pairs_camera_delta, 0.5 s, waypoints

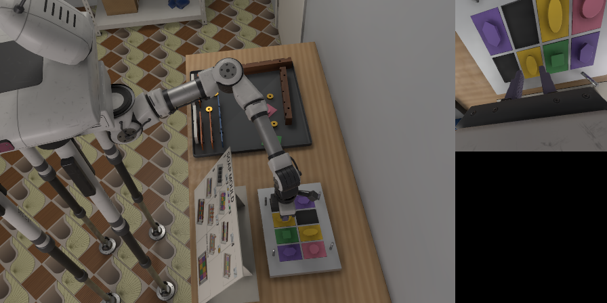R 190 205 1379, 8 57 82, 8 82 -57, 33. Base. Camera 1336, -7 -56 -82

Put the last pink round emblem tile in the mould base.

position x=-6 y=-66 z=+8 rotation rx=-0.5 ry=-3.2 rz=-4.0 grip=+12 | base forward=+0 left=+0 turn_left=+0.0
